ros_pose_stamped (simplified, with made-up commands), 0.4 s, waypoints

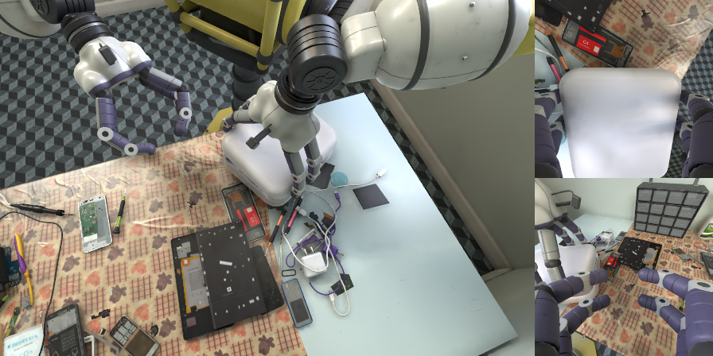R 569 167 175, 25 78 -57, 95 -31 0, 56, tips 29 -41 218, 29 40 219, -29 41 219, -29 -41 218. L 422 355 92, 4 -19 -98, -20 -96 18, 202, tips 29 122 230, 29 -129 226, -29 -129 226, -29 123 229. Camera 742 528 720, -37 -19 -91, -53 85 3
right_pose: {position: {x: 0.5687, y: 0.1673, z: 0.1746}, orientation: {x: -0.717, y: -0.522, z: -0.373, w: 0.272}}
right_gripper: {position: 0.0557}
right_thumb: {thumb_x: 0.0295, thumb_y: -0.0411, thumb_z: 0.2184}
right_index: {index_x: 0.0295, index_y: 0.0402, index_z: 0.2187}
right_middle: {middle_x: -0.0295, middle_y: 0.0414, middle_z: 0.2187}
right_ring: {ring_x: -0.0295, ring_y: -0.0409, ring_z: 0.2184}
left_pose: {position: {x: 0.4223, y: 0.3550, z: 0.0919}, orientation: {x: 0.990, y: -0.098, z: 0.031, w: 0.093}}
left_gripper: {position: 0.2017}
left_thumb: {thumb_x: 0.0295, thumb_y: 0.1221, thumb_z: 0.2302}
left_index: {index_x: 0.0295, index_y: -0.1288, index_z: 0.2261}
left_middle: {middle_x: -0.0295, middle_y: -0.1293, middle_z: 0.2259}
left_ring: {ring_x: -0.0295, ring_y: 0.1234, ring_z: 0.2290}

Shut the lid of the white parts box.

right_pose: {position: {x: 0.5684, y: 0.1672, z: 0.1750}, orientation: {x: -0.717, y: -0.522, z: -0.374, w: 0.272}}
right_gripper: {position: 0.0559}
right_thumb: {thumb_x: 0.0295, thumb_y: -0.0410, thumb_z: 0.2177}
right_index: {index_x: 0.0295, index_y: 0.0405, index_z: 0.2188}
right_middle: {middle_x: -0.0295, middle_y: 0.0416, middle_z: 0.2186}
right_ring: {ring_x: -0.0295, ring_y: -0.0409, ring_z: 0.2183}
left_pose: {position: {x: 0.4208, y: 0.3509, z: 0.0744}, orientation: {x: 0.993, y: -0.107, z: 0.042, w: 0.009}}
left_thumb: {thumb_x: 0.0294, thumb_y: 0.0959, thumb_z: 0.2378}
left_index: {index_x: 0.0295, index_y: -0.0921, index_z: 0.2380}
left_middle: {middle_x: -0.0295, middle_y: -0.0966, middle_z: 0.2368}
left_ring: {ring_x: -0.0295, ring_y: 0.0872, ring_z: 0.2391}
